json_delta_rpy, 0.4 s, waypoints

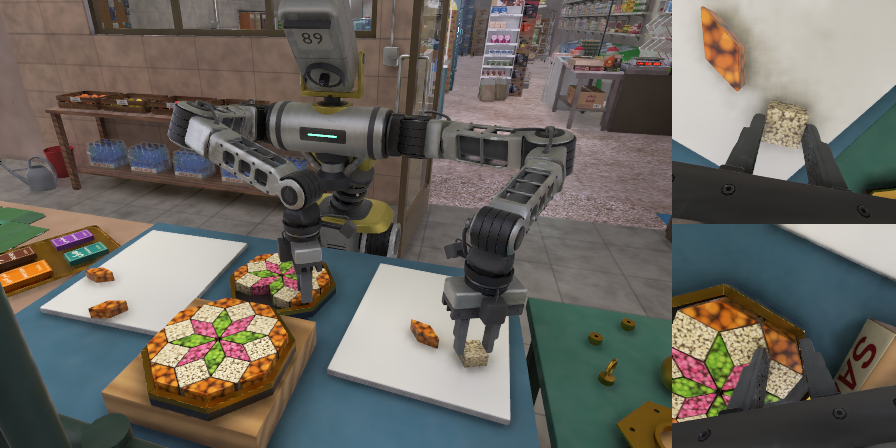R 426 79 49, 0 0 -100, 83 55 0, 32. L 469 395 43, 0 0 -100, -43 90 0, 38. Base. Camera 1028 348 518, -85 -29 -44, -32 95 0

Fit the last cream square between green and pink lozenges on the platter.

{"right": {"position": {"x": 1.1, "y": -10.2, "z": 18.9}, "rotation": {"roll": 0.0, "pitch": 0.0, "yaw": 0.1}, "grip": 0.39}, "left": {"position": {"x": -0.2, "y": -3.7, "z": 23.7}, "grip": 0.32}}
